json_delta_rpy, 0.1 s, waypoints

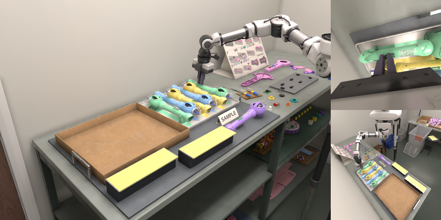R 801 -230 77, 9 -6 -99, -85 51 -11, 8. Base. Camera 579 1234 663, 25 -85 -46, -96 -28 0

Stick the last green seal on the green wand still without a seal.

{"arm": {"position": {"x": -0.5, "y": 0.4, "z": -3.4}, "rotation": {"roll": 0.2, "pitch": 0.6, "yaw": 0.0}, "grip": 0.10}, "base": {"forward": -0.1, "left": 0.2, "turn_left": 0.0}}
